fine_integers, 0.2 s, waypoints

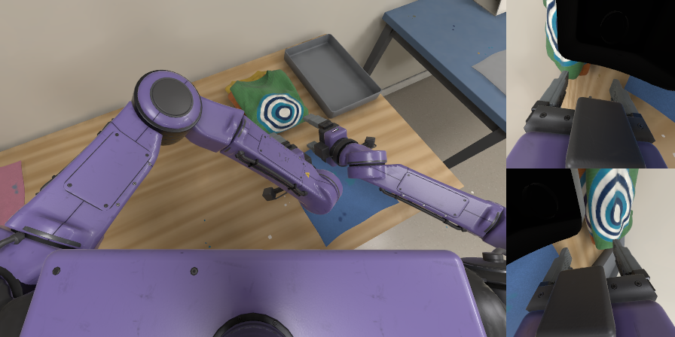R 487 -167 63, 75 39 -54, 48 25 84, 80. L 427 -61 61, 75 38 -54, -48 -24 -84, 80. Base. Head 0 66. Camera 110 0 655, 41 0 -91, 0 -100 0
48706,-16739,6333,12392,20413,11232,8009,42676,-6057,6127,-18799,11608,-6365,7985,0,0,0,15,11529

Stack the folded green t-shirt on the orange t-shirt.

48977,-17256,6160,12214,19841,11630,8009,42932,-5999,6113,-17975,11102,-6808,7985,12,0,-2,22,11509
